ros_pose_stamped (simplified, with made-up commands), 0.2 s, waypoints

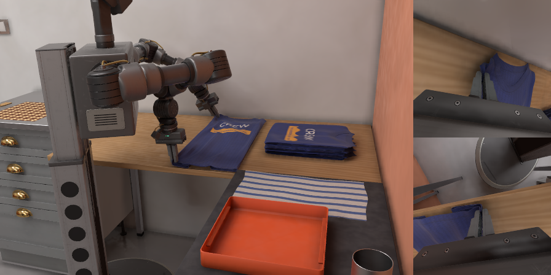R 259 34 26, 9 2 -100, -90 42 -7, 5. L 509 589 27, 50 15 -86, 83 -38 41, 5. Base. Camera 222 -1460 628, 11 94 -33, 99 -12 -4
right_pose: {position: {x: 0.2587, y: 0.0339, z: 0.0256}, orientation: {x: -0.537, y: 0.842, z: -0.015, w: 0.043}}
right_gripper: {position: 0.0046}
left_pose: {position: {x: 0.5091, y: 0.5894, z: 0.0274}, orientation: {x: 0.791, y: 0.550, z: 0.256, w: 0.083}}
left_gripper: {position: 0.0049}
base: {forward: 0.0000, left: 0.0000, turn_left: 0.000}

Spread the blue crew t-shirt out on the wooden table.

right_pose: {position: {x: 0.2588, y: 0.0341, z: 0.0264}, orientation: {x: -0.537, y: 0.842, z: -0.016, w: 0.043}}
right_gripper: {position: 0.0156}
left_pose: {position: {x: 0.5085, y: 0.5904, z: 0.0281}, orientation: {x: 0.790, y: 0.550, z: 0.256, w: 0.083}}
left_gripper: {position: 0.0149}
base: {forward: 0.0001, left: 0.0000, turn_left: 0.000}
